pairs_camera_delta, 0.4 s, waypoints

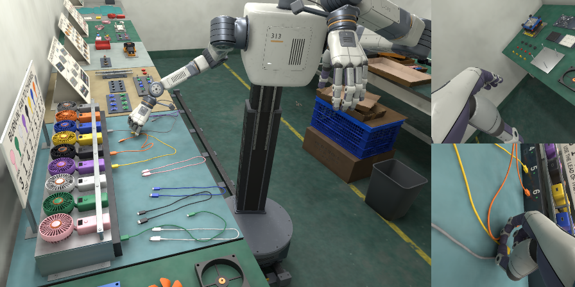R -368 -46 1506, -45 71 54, -20 51 -83, 0, tips 19 42 107, 22 54 108, 7 44 64, -10 41 57, -22 41 52. L 262 -114 746, -5 84 54, -4 -54 84, 96, tips 15 12 123, 21 -106 124, 4 -106 125, -13 -107 122, -28 -104 102. Base. Camera 791, 5 -84 -54

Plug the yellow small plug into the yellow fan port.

R: position x=+8 y=-26 z=+5 rotation rx=+0.5 ry=-0.1 rz=-0.2 thumb thumb_x=+0 thumb_y=+9 thumb_z=-6 index index_x=-1 index_y=-9 index_z=-5 middle middle_x=+0 middle_y=+0 middle_z=-1 ring ring_x=+0 ring_y=+2 ring_z=-1 little little_x=+0 little_y=+0 little_z=+0 | L: position x=+0 y=-1 z=+0 | base forward=+0 left=+0 turn_left=+0.0
